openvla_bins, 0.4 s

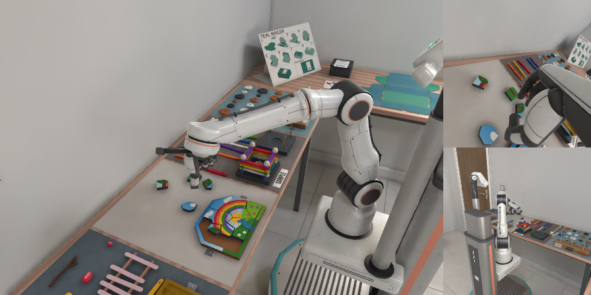R -92 100 1087, -6 80 60, -7 -60 79, 23, tips 24 35 155, 24 98 157, 9 61 106, -14 57 94, -30 55 84. Camera 787, -1 -82 -57

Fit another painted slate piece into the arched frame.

58 134 165 126 114 114 42 128 128 128 128 128 128 128 128 128 128 128 128 128 128 128
